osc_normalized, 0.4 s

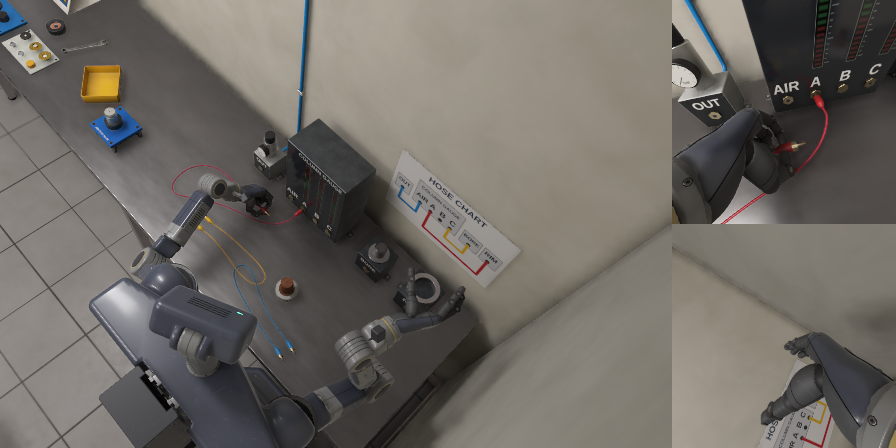R 509 -218 539, 89 41 17, 42 -91 0, 96, tips 15 -12 123, 21 106 124, 4 106 125, -13 107 122, -28 104 102. L 516 388 29, 4 -46 -89, -99 -15 3, 1, tips 17 -34 106, 21 -57 108, 7 -43 68, -10 -40 60, -21 -40 54. Base. Camera -33 -298 1607, 39 27 -88, 71 -69 10

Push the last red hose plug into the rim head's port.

[0.000, 0.000, 0.000, 0.000, 0.000, 0.000, -1.00, 0.000, 0.000, 0.000, 0.000, 0.000, 0.000, 0.000, 0.000, 0.000, 0.000, 0.000, 0.000, 0.000, 0.000, 0.000, -0.017, -0.509, 0.224, -0.229, 0.084, 0.328, 1.00, 0.006, -0.005, -0.008, 0.006, 0.006, -0.008, 0.000, -0.007, -0.018, 0.001, -0.010, -0.017, -0.002, -0.006, -0.009, 0.000, 0.000, 0.000]
